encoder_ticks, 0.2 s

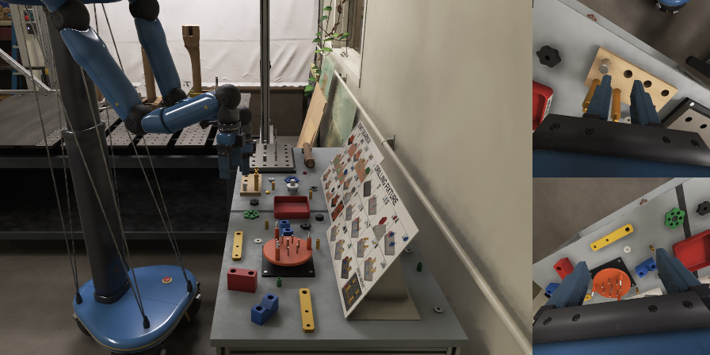R joints 1 28 87 0 -114 -1, 586 -228 257, 0 0 -100, 0 100 0, 94. L joints -12 12 80 0 -92 46, 502 129 92, 0 0 -100, -56 83 0, 30. Torso joints 845. Base. Camera 1051 -1412 798, -26 87 -41, 96 28 0
2064,2362,3033,2047,749,2032,94,1914,2186,2955,2045,1004,2571,30,845,0,0,2048

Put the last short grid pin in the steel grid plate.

2063,2361,3034,2047,749,2033,94,1881,2217,2909,2046,1019,2570,30,845,0,0,2048
